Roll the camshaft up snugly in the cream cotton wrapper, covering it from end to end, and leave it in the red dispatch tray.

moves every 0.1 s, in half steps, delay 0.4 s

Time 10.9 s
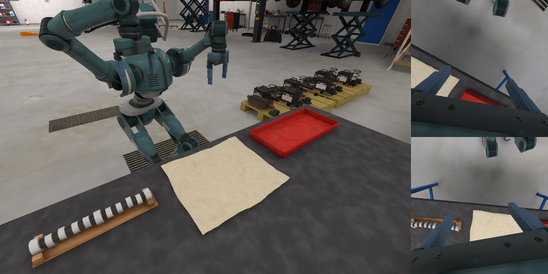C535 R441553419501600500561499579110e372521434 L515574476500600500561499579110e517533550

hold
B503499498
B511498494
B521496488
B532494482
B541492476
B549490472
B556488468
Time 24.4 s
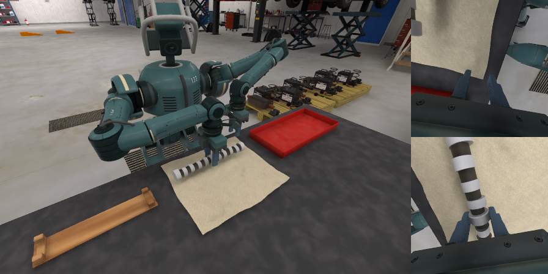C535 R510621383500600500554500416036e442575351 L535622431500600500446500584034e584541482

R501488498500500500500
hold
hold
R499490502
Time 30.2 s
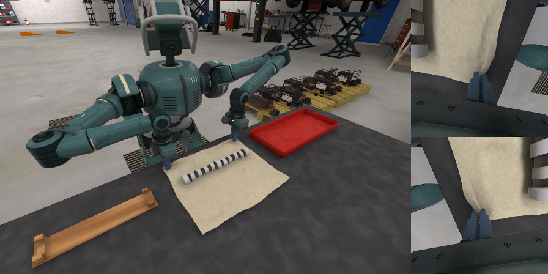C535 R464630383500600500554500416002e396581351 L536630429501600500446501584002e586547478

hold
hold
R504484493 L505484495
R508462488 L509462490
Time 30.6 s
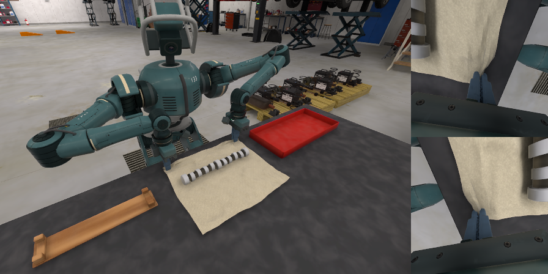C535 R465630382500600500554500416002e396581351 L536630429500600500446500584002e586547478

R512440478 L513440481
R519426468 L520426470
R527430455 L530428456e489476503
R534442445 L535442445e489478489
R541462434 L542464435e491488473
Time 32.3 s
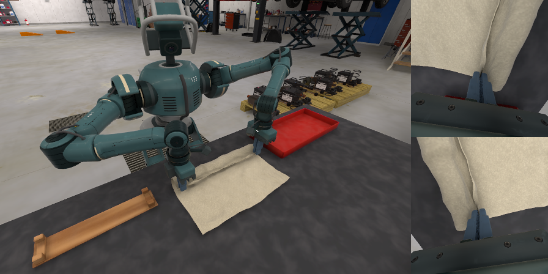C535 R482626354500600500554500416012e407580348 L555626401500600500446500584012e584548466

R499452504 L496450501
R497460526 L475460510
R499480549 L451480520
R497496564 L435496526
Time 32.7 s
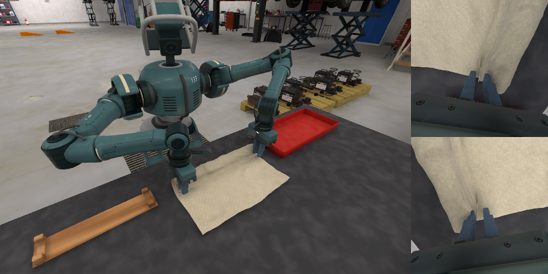C535 R483625353500600500554500416016e408578348 L556625399500600500446500584016e584548466

R496504567 L434504528e487482488
R496506545 L456506517
hold
hold
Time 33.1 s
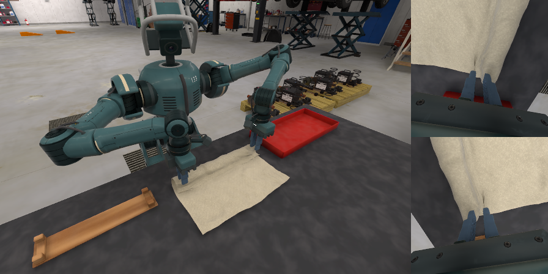C535 R483618358500600500554500416016e409576348 L550618402500600500446500584016e583545467

R500500500
hold
L500500500
hold
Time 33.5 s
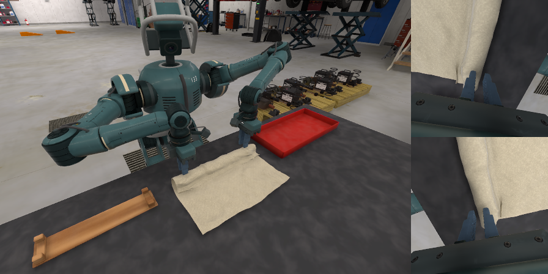C535 R482619367500600500554500416016e410576348 L541619405500600500446500584016e581542465

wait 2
R499512502 L498512501
R501524502 L498522501
R509520490 L507518489
R517508474 L517510474
R527510455e517494498 L530510456
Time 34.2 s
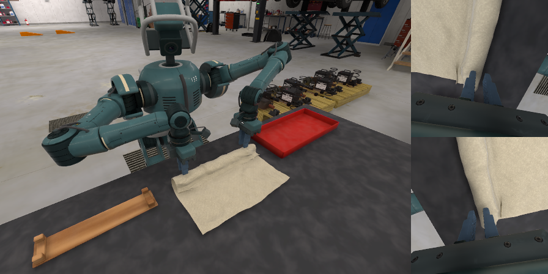C535 R482619368500600500554500416016e410576348 L541619405500600500446500584016e581542465

R533510449e519494497 L534512449
R529508454e519502499 L531508455
R524508459500500500506 L527510462
R516498473 L519512474
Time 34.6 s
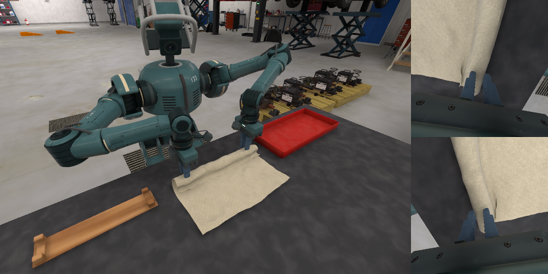C535 R486621362500600499554499416016e412577348 L544621400500600499446501584016e581544462

R501488496
R482486528
R467494551
R474510541
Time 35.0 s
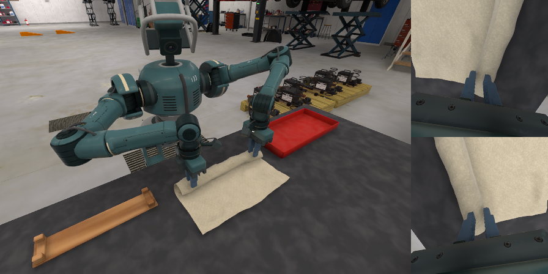C535 R491620355500600500554500416022e416576347 L549620392500600500446500584016e580545458

R491522518 L502510499498500499506
R499518504 L502498499
L498488506
L481486530
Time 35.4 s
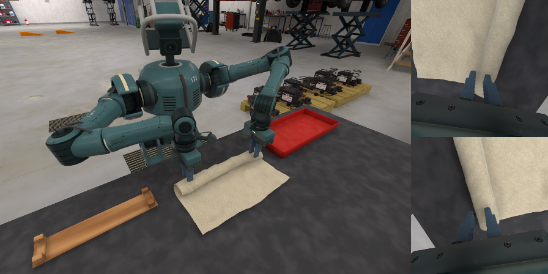C535 R486619362500600499554499416022e412576348 L549620392500600500446499584016e580546458

L466496551
L473512540
R503510495 L492522514
R515510475 L513518483e495504486
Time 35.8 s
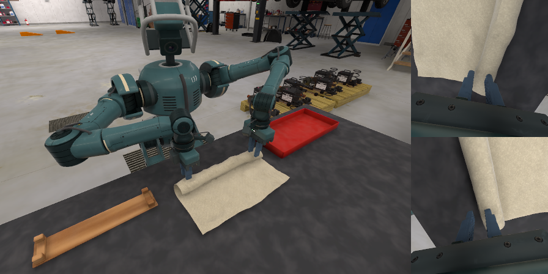C535 R485621363501600499554499416022e412577348 L549619393500600500446500584022e580545459

R529510454 L528510458
R543512433 L542512435
R548512422 L551512425
R545508427 L548506428
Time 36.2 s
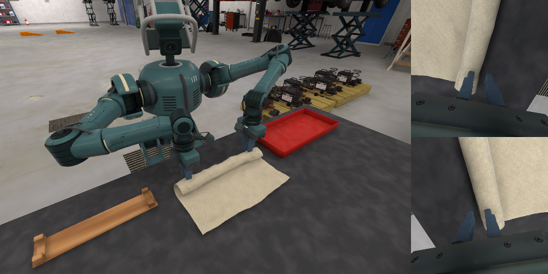C535 R486620362501600499554499416022e413577348 L545620399500600499446501584022e581544462

R540506436 L542508437
R527500455 L528500458501500498500
R510486480500498500504 L513486483501500498504
R490476514 L490476516e498478514
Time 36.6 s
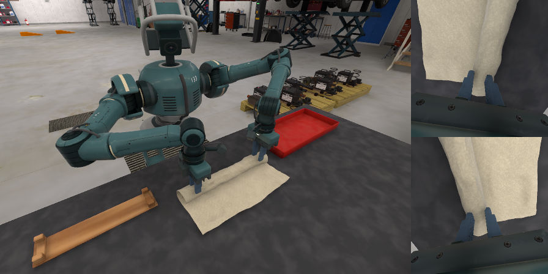C535 R496620347500600500554500416022e421577347 L554620384500600499446500584022e579548453

R473476545 L472476542
R460490562 L460490562
R460502564 L458504563
R474506541 L473506540
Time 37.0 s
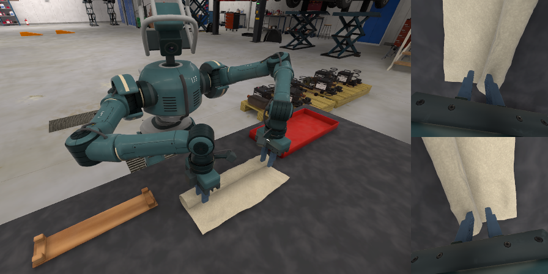C535 R498618343500600501554501416026e424576347 L557618381500600500446500584026e577548451

L490502514
R499502502
hold
R499502502 L499502502
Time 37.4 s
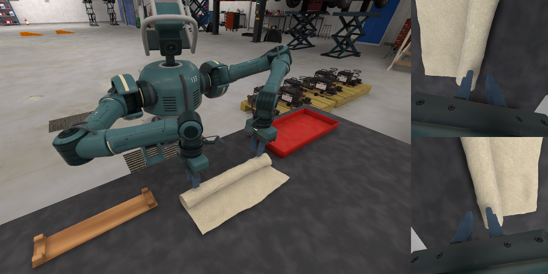C535 R491617355500600500554500416026e416576347 L549617392501600500446501584026e580544459

R495516509 L495516509
R492528512e490504499 L492528512
R505522491 L506522491
R525510461 L525508461
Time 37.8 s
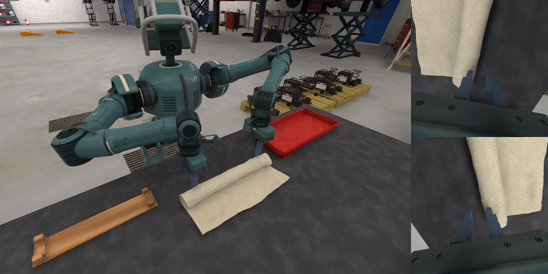C535 R491617355500600500554500416026e416576347 L549617392500600500446500584026e580544459

R540504436 L540504436e488510461
R548504422 L549506424e482516452
R552512417 L555510420e481524449
R549514418 L555512420
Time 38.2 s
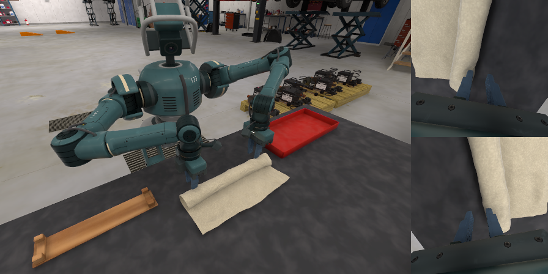C535 R491621354500600500554500416026e416577347 L550621392500600500446500584026e580546458

R545508427 L547506428
R538510436 L542508437
R526502457 L528498458
R509486484 L510484486
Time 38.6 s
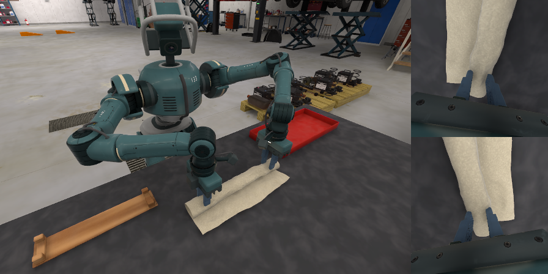C535 R502621338500600501554501416026e425576348 L560621375500600500446500584026e577550449

R489478518 L487476517
R471478544 L470480544
R460492562 L459492561
R459504566 L458504565e522474549
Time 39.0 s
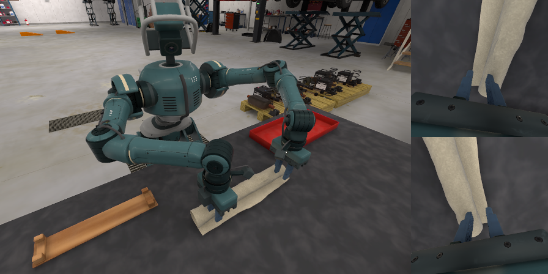C535 R509620327500600501554501416026e437575349 L567620365499600501446499584026e572555439

R467520553 L467520551
R482528528 L482528528
R506524491 L506524493
R525512461 L527512460
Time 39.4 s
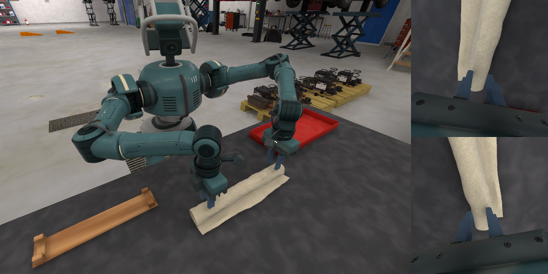C535 R501617339500600500554500416026e426574348 L559617377500600500446500584026e576548449

R540506436 L542504435
R550512422 L552510423
R552516417 L555514418
R549516418499500502500 L553512419
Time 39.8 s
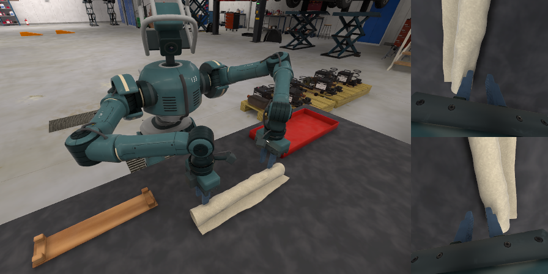C535 R501620339501600500554500416026e426576348 L560620376500600499446501584026e576550448

R544506429 L546502430499500498497
R538514438 L539512440
R527508455 L528504458
R513494475 L515490477501500498540
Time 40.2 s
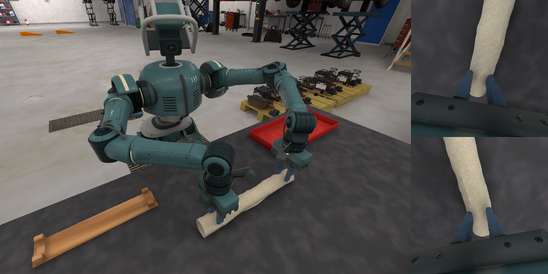C535 R512620322500600500554500416026e443574351 L570620360499600500446499584026e568558434

R500476492 L494480484498500499540
R486458507 L467476485498500501540
R462446517 L438482477497500505537
R437440525 L411490468496502507500
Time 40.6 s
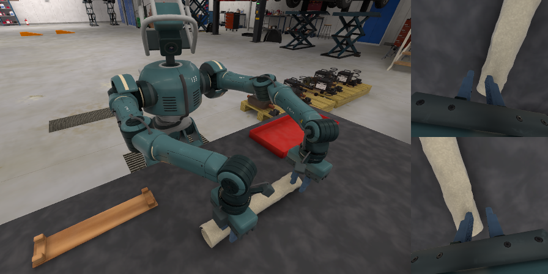C535 R518620313500600501554501416026e458572358 L576620351500600500446500584026e557565423

R420440528 L397496466494500507500
R409444529 L390498464494500507500
R418456526 L407500469496500507500
R437468518 L430502477497500505500
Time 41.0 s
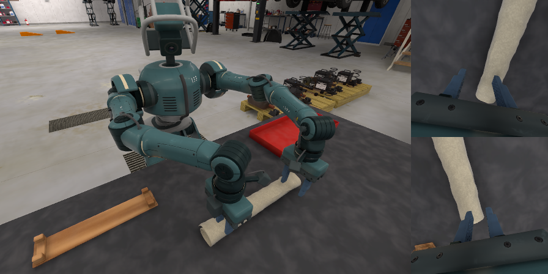C535 R510609316500600499554500416026e445568352 L564616346497600498446500584062e553563421

R464482511e463484498 L461502485497500503500
R488494505 L485500494
R498500501
hold
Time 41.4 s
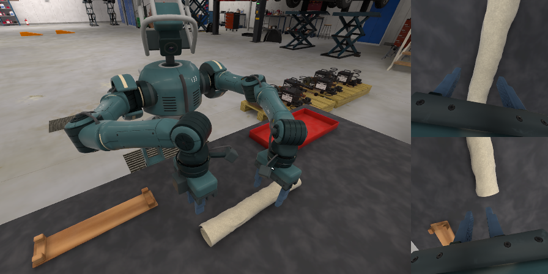C535 R494600321500600499554499416026e428566349 L545616340493600495446500584072e547563418

R500500500
hold
L502504501
L501518504503500495500
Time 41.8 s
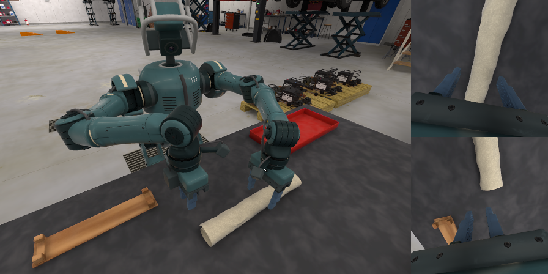C535 R491598322500600500554500416026e423564348 L542616339492599494446500584072e545563417

L500536508507500489490
L497552510509500490500
L498554508507500489500
L499542504e493510496
L498524501
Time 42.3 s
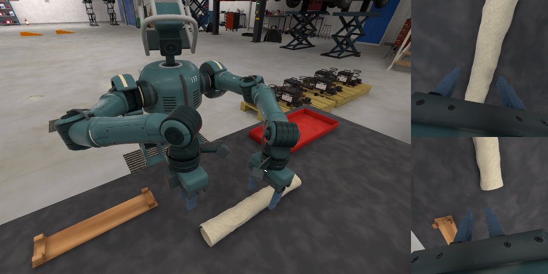C535 R491598322500600500554500416026e423564348 L542618339494600496446500584071e545564417

L500508500
hold
L502500501500500500464
hold
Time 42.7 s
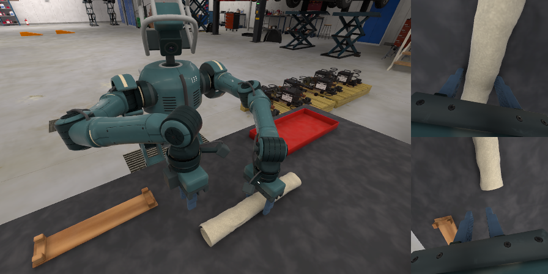C535 R491598322500600500554500416026e423564348 L541628340500600500446500584062e543567416

hold
hold
L498500499
hold
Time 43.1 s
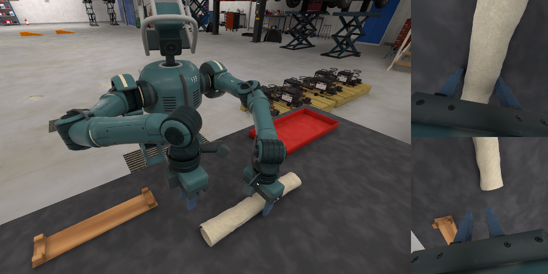C535 R491598322500600500554500416026e423564348 L541629341500600500446500584055e543567416

hold
L498494501
L498486501
L501462504
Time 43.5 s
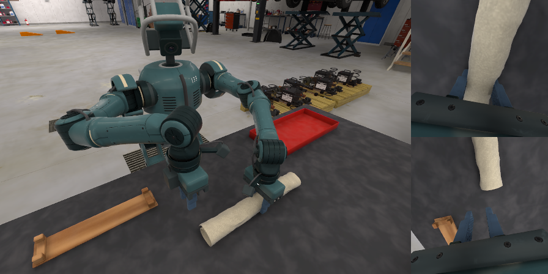C535 R491598322500600500554500416026e423564348 L542629340500600500446500584040e543567415

L504430507
L519410522
L533404546
L550426569
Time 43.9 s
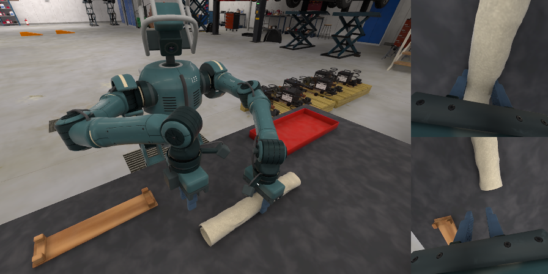C535 R491599322500600500554500416026e423564348 L541628341500600501446499584040e544566416

L559454582
L561480589
L564488592
L564488592e565478588
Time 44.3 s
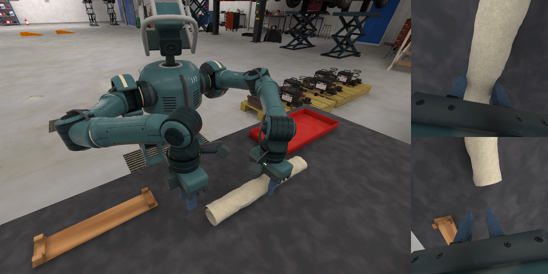C535 R491598322500600500554500416026e423564348 L548611350500600500446500584040e555553425

L564488592e557484588
L562488591e551490588
L562488591e544494591
L564488592e538500591
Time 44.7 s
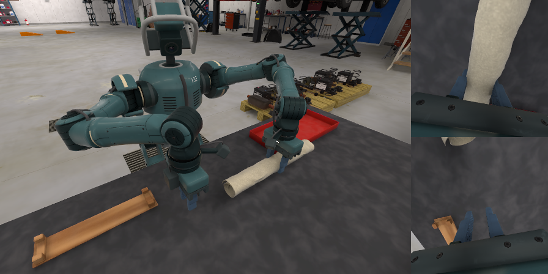C535 R491599322500600500554500416026e423564348 L561611367500600500446500584040e569549439

L563488589e531504591
L562490591e527510592
L562488591e521514591
L564490592e515518589
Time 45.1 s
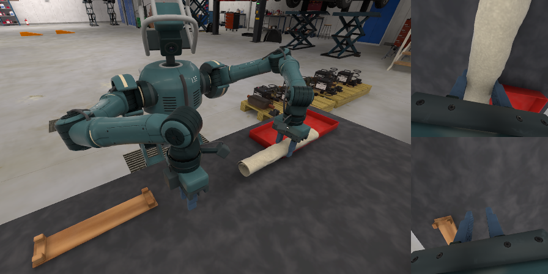C535 R491599322500600500554500416026e423564348 L577610389500600500446501584040e583548464

L563488589e509522588
L563488590e506530585
L562490591e503540582
L561492589
